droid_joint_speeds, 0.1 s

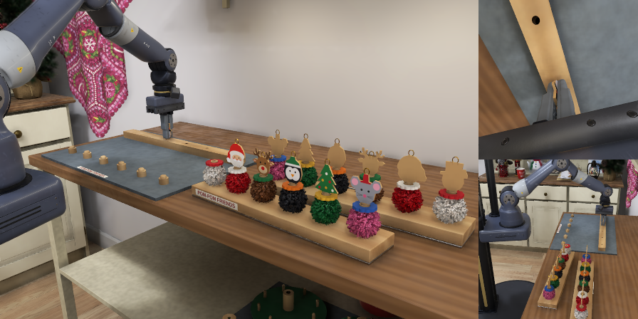R joints 0 62 55 0 63 -74, 653 -1 46, -1 0 -100, -96 29 1, 2. Torso joints 518. Base. Camera -411 -767 348, 86 42 -29, 43 -90 -3

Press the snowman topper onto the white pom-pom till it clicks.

[0.01, -0.16, -0.01, 0.00, 0.17, -0.01, 1.00, -0.001, 0.000, 0.000, 0.00]
